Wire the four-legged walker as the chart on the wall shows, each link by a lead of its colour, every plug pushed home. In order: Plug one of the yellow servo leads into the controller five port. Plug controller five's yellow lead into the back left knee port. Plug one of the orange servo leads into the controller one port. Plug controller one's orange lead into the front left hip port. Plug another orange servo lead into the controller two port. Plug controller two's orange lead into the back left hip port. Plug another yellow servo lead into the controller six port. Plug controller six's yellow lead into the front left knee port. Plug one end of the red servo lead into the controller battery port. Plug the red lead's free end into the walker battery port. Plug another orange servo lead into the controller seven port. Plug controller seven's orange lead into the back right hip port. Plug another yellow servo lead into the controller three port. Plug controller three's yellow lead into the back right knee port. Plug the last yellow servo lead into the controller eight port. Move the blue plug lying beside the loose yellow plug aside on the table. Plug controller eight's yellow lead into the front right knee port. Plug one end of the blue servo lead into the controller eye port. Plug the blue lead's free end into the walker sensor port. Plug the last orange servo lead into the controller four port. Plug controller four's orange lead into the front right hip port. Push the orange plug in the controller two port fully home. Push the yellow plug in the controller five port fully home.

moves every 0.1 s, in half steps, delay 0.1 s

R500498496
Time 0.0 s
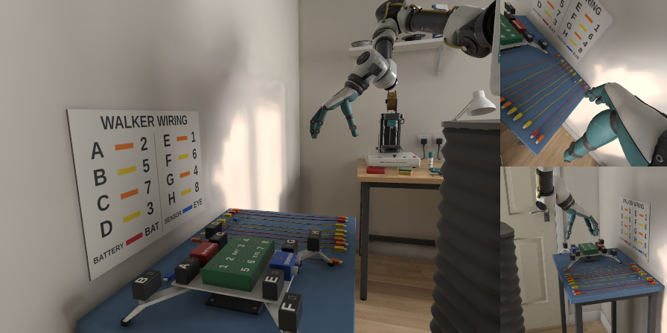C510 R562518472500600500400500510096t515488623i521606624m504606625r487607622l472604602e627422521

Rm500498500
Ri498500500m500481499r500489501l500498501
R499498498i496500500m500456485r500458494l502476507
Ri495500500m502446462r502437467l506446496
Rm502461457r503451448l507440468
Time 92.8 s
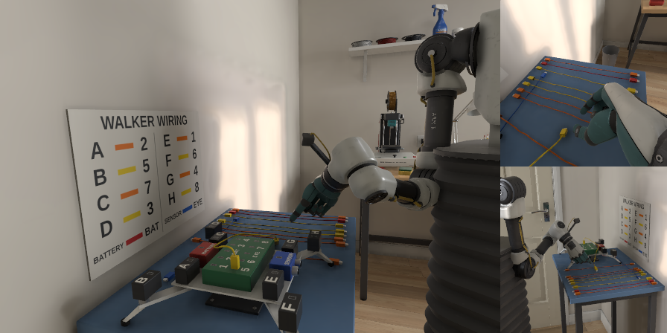C510 R525565429437577507530516594011t515529624i515565625m506543574r490540566l478539560e614552433

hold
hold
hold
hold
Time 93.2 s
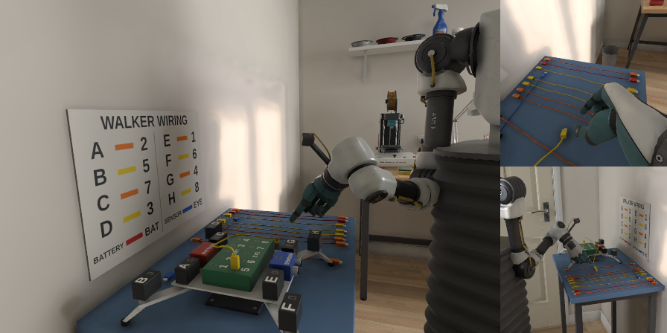C510 R525565429437577507530516594011t515529624i515565625m506543574r490540566l478539560e614552433

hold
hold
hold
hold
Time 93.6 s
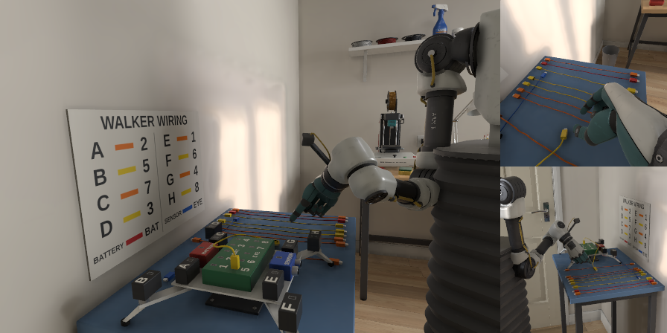C510 R525565429437577507530516594011t515529624i515565625m506543574r490540566l478539560e614552433

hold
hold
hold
R497496497505488493500i500501500
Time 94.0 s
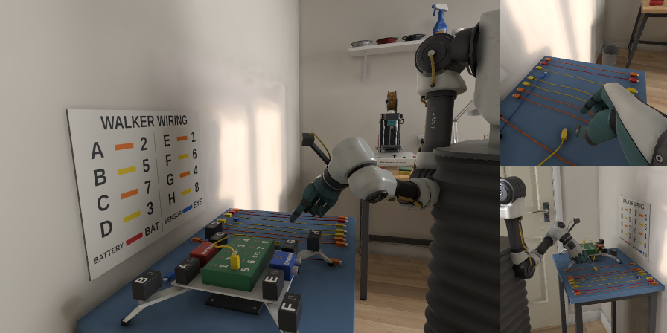C510 R525565429437577507530516594011t515529624i515565625m506543574r490540566l478539560e614552433

R493496495507472486500t500505499i501496499r500500499
R488496493512456479500t500502500i500498500r499500500
R485498494515446476500t500505499i500496499r500500499
R484496492519442473500t501510497i501491497m500500497r500500497l501500497
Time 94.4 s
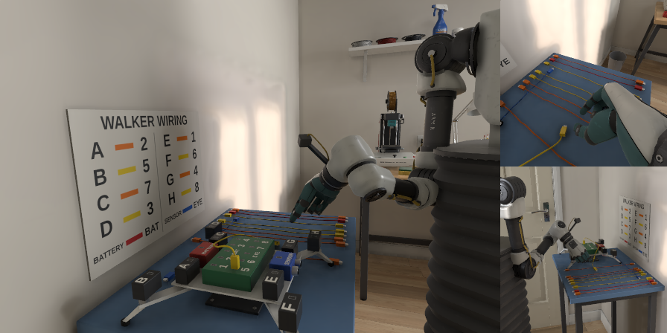C510 R523566428443582500514510598007t515531624i516563625m506543574r490540566l478539560e614552434

R486496491521442474500t500498500i500501500m500500501r500500501l501500500
R486496491521442474500i499504502m500500501l500500501
R488498491522440474500r500500502
R488498491522440474500
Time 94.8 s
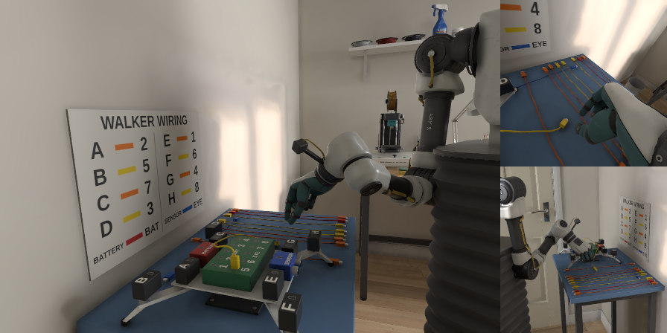C510 R520566426464593492470496595007t515531624i515563625m506543574r490540566l479539559e612552439

R491498490524442477500
R489496489525442479500
R488498491525442479500
R488498491526442478500
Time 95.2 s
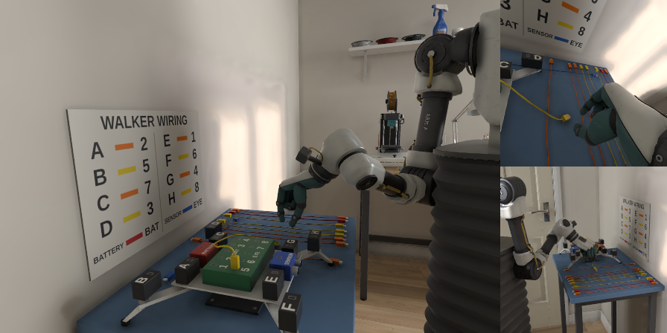C510 R519566425482598498433490573009t515530624i515564626m506543574r490540566l478539560e610552442

R486498491527442480500
R486500491527442480500
R485500490529440481500
R485500490528442483500
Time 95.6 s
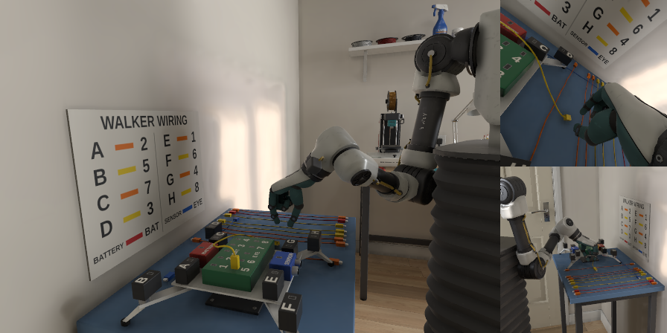C510 R516567424496599512408491538009t515530624i515564626m506543574r490540566l478539560e606551444

R482502491525442484500
R484502492520452486500
R488500493516466491500
R495498496508482495500
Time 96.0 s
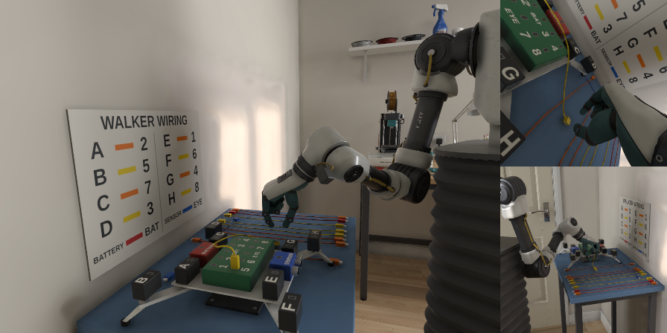C510 R513568423499597526400498505009t515530624i515564626m506543574r490540566l478539560e603550445

hold
R503496499500498500500
hold
hold
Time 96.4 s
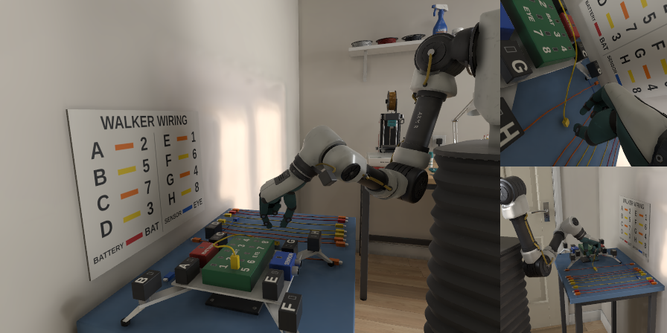C510 R512568423499595530400500496009t515530624i515564626m506543574r490540566l478539560e602550445

R503524503
R502548505
R504554506
R501538503499498502500
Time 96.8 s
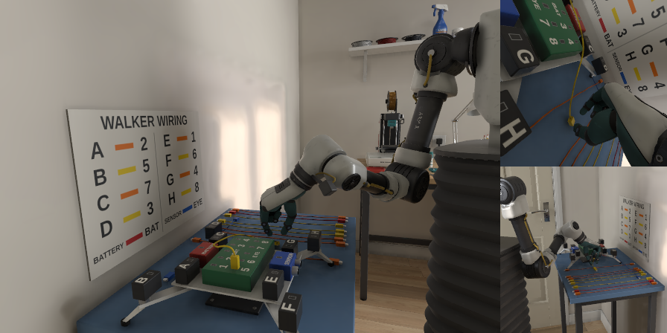C510 R512575424499595530400500496009t515530624i515564626m506543574r490540566l478539560e604551447

R501526503
R502516501
R502508501
hold
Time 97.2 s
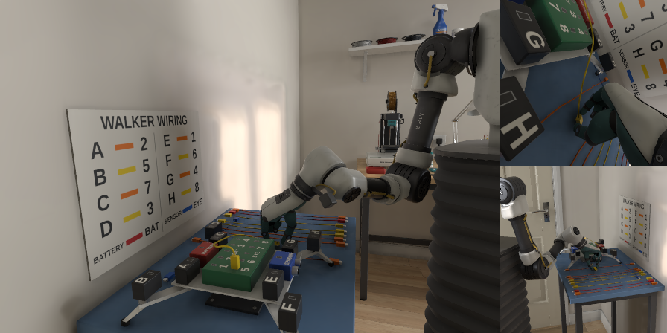C510 R512580424498596530400500495009t515530624i515564626m506543574r490540566l478539560e606551448

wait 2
Rt500504501i501494500
hold
Rt500505500i501494500
Rt500506500i501494500
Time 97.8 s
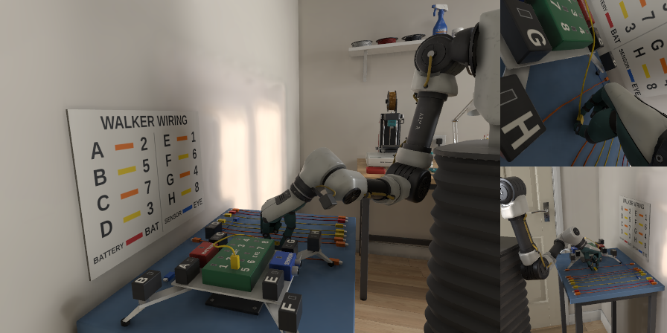C510 R512580424498596530400500495004t515532625i516560626m506543574r490540566l478539560e606551448

Rt500505498i500495498
Rt501510497i502489496m500500498r500500498l501500498
Rt502516494i503484493m500500497r500500497
Rt502517494m500500497r500500497l501500497
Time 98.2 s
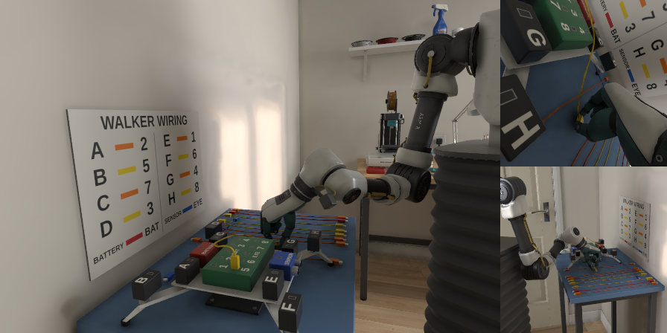C510 R512580424498596530400500495001t515534625i516558626m506543574r490540566l479539559e606551448

Rt502517494i502484494m500500497r500500497
Rm500500497r500500497l501500497
Rm500500497r500500497
hold
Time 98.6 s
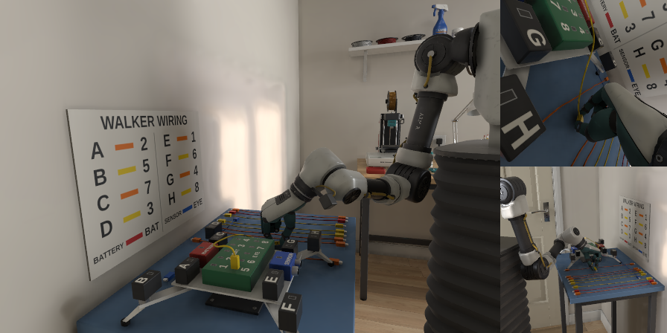C510 R512580424498596530400500495000t515535624i516558626m506544570r490540562l479539556e606551448

Rm500500497r500501497l500500498
R501494498
R501484496m500500497r500501498l500501498
R500468489
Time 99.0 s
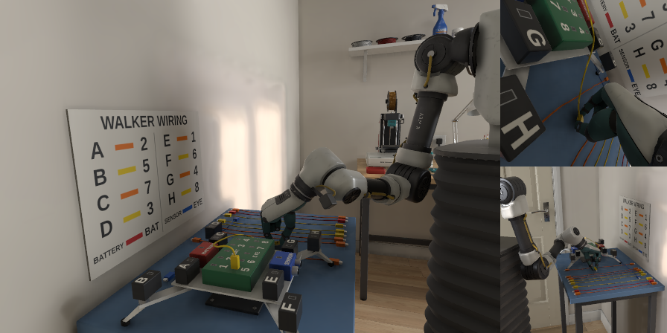C510 R512580424498596530400500495000t515535624i516558626m506544566r490540558l479539553e606551448

R496442471m500501498r499501498l500501499
R492420452
R490408436496502500500
R488410429492504499500m500501499r500502499l500501499
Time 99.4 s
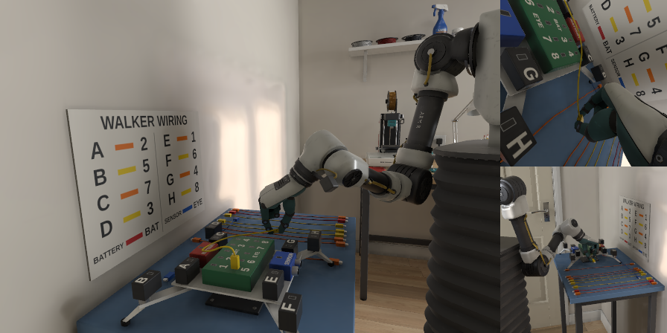C510 R511565416498596529400499496001t515535624i516558626m506545564r490541556l478541552e601550437

R486412424488506498500
R486416424488506498500
R486418422486506497500
R486418422484508496500
